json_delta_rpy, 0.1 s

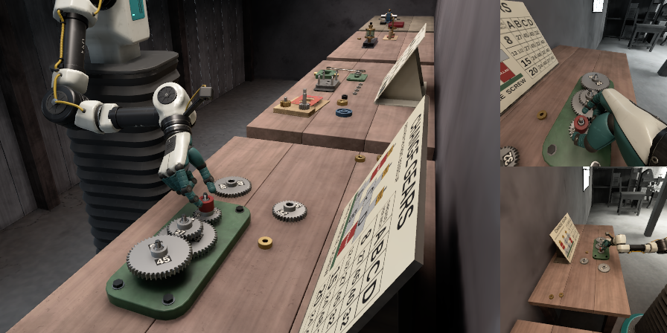R 445 -543 944, 55 -9 -83, -17 -99 -1, 27, tips 15 18 124, 15 76 126, 7 44 67, -10 41 59, -22 40 54. Base. Camera 709 -1220 1354, -21 87 -44, 97 22 -3

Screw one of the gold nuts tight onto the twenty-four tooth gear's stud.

{"arm": {"position": {"x": 8.1, "y": 11.5, "z": 8.7}, "rotation": {"roll": 0.2, "pitch": 1.2, "yaw": 2.7}, "grip": 0.29, "index": {"index_x": 1.0, "index_y": -1.1, "index_z": 0.0}, "middle": {"middle_x": 0.0, "middle_y": -0.8, "middle_z": 3.9}, "little": {"little_x": -0.1, "little_y": 1.0, "little_z": -1.0}}}
